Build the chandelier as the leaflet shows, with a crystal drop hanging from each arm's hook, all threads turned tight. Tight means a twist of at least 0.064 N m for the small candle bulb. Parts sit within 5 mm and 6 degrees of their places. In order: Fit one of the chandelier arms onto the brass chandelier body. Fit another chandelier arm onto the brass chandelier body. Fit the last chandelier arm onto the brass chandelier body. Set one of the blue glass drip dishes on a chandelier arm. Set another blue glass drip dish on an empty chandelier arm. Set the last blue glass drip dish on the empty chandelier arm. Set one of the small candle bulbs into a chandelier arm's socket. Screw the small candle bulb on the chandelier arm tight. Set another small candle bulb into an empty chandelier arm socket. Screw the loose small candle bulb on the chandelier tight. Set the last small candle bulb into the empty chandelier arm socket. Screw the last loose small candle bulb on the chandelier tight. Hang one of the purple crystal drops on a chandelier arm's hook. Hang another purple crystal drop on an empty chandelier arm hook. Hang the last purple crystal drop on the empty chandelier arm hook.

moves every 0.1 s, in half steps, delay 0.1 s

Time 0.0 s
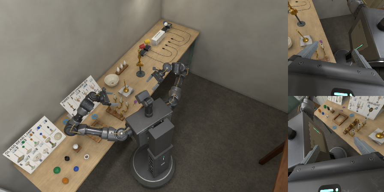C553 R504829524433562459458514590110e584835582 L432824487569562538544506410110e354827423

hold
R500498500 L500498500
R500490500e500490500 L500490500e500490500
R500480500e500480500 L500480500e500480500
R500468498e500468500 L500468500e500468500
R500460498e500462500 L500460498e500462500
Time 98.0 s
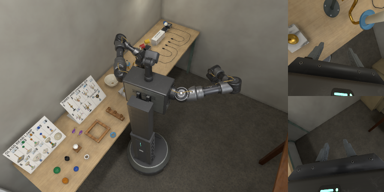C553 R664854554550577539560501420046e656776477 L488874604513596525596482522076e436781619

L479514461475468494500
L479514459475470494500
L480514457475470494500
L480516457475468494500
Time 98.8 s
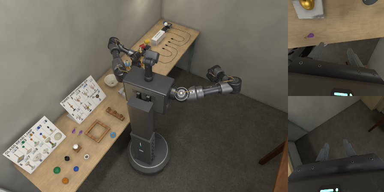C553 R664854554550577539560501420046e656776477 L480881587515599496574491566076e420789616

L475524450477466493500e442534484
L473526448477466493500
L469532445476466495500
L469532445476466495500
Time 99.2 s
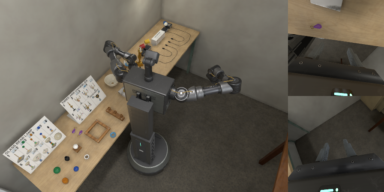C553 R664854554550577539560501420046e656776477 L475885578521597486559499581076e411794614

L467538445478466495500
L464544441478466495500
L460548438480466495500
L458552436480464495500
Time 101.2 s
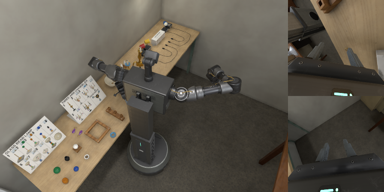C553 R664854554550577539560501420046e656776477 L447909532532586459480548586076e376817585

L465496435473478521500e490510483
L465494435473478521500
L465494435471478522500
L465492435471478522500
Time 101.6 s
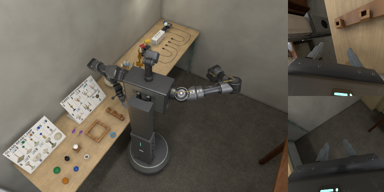C553 R664854554550577539560501420046e656776477 L440908519527581448460558571076e374819582

L465492435471478520500e489508478
L466492437473478521500e487508476
L466494437473478521500
L466496439475478521500
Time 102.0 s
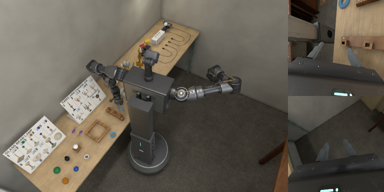C553 R664854554550577539560501420046e656776477 L433906506524574437441563551076e371820578

L466496439475476521500
L467498443479472523500e483502474
L469500445481470524500e482500471
L471502450483470522500
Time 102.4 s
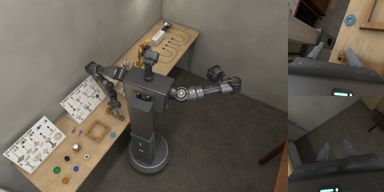C553 R664854554550577539560501420046e656776477 L426906494525567430424558529076e369821574

L472504454483470522500
L472506456485470522500
L473508460487470522500
L475506460487468522500e486500472
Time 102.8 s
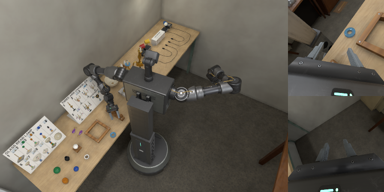C553 R664854554550577539560501420046e656776477 L419907484531563429411546502076e366822568

L475508464489468523500
L475510464491468525500
L476510466491468525500
L478510467491468523500
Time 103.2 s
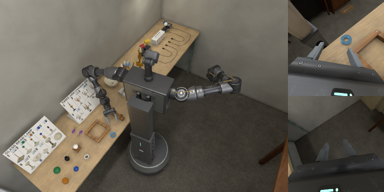C553 R664854554550577539560501420046e656776477 L415909477536563431407529479076e364822563

L476510466491468523500
L476510466491468523500
L476512466493468523500
L477518464493468523500
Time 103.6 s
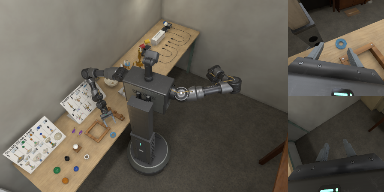C553 R664854554550577539560501420046e656776477 L410911471540565435410514459076e363824560

L485532460493472521500
L496546459494478517500
L507550467497488510500
L509544477
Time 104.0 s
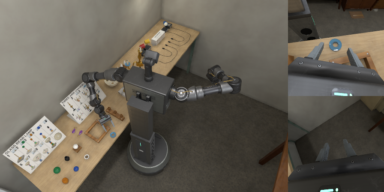C553 R664854554550577539560501420046e656776477 L408919462542568440418500443076e364834552

L508528489
hold
L500502500
hold
hold
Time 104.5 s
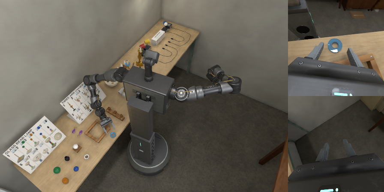C553 R664854554550577539560501420046e656776477 L409923461542568440418500443076e365837551

L505512495
L512524487
L517534480
L517534476e521542481
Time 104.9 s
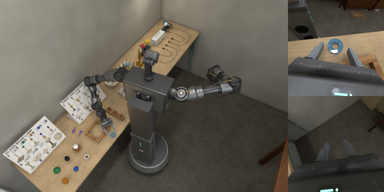C553 R664854554550577539560501420046e656776477 L411927458542568440418500443076e367841548

L517532476502500500500e519538482
L513524482e514528484
L507514491
hold
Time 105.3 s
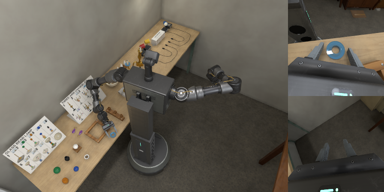C553 R664854554550577539560501420046e656776477 L414932455542568440418500443076e370847546

L502502500500500500495
hold
hold
L500502498500500500495
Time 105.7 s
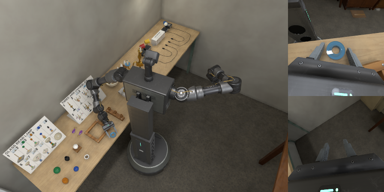C553 R664854554550577539560501420046e656776477 L414932455542568440418500443071e370847545

hold
L500502498500500500495
hold
L500502498500500500495
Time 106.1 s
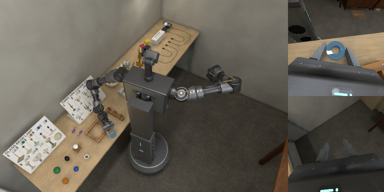C553 R664854554550577539560501420046e656776477 L414932455542568440418500443062e370847545

hold
L500502498500500500495
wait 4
L500480500
L499460506502502498500
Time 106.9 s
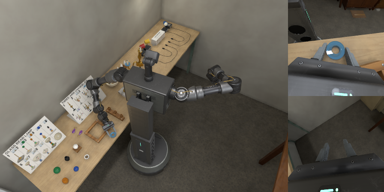C553 R664854554550577539560501420046e656776477 L414932455542568440418500443057e370847545

L498454530509510493500
L500462557514518484500
L500470573519524480500
L500474577519526478500
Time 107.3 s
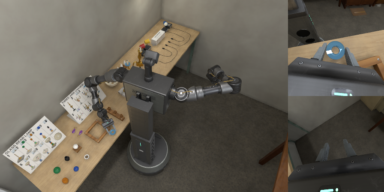C553 R664854554550577539560501420046e656776477 L414924460542569441415507448057e367840550

L500476575521528479500
L500478575521528477500
L500478571521528479500
L500478571521528479500
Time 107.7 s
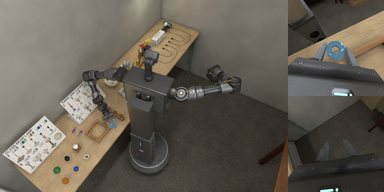C553 R664854554550577539560501420046e656776477 L414919476541571443409527468057e364829558

L501478569521526479500
L499478568521526479500
L499480566521528479500
L499480566521528479500
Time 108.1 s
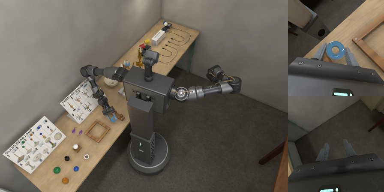C553 R664854554550577539560501420046e656776477 L414915490542573446411544490057e362817563

L501480567519528478500
L501480567521526479500
L501480567521526479500
L499478564521528479500
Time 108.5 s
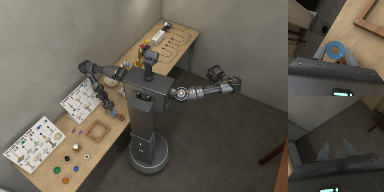C553 R664854554550577539560501420046e656776477 L414911503543575449419556515057e360806565

L501478567521528479500
L501478567521528479500
L501478569521528479500
L503478569521528479500
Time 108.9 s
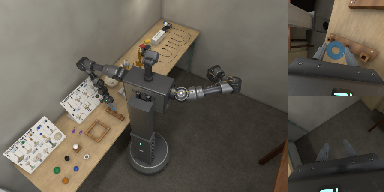C553 R664854554550577539560501420046e656776477 L414906517544576452433564538057e359797564

L503476569521526479500
L505476569521526479500e494474485
L504474571521528481500
L507472570523530481500
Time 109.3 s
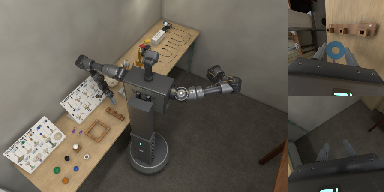C553 R664854554550577539560501420046e656776477 L415901533547576454455565561057e358789561

L507472568523528481500
L509472570523528481500
L511470570523528483500
L511468570525530483500
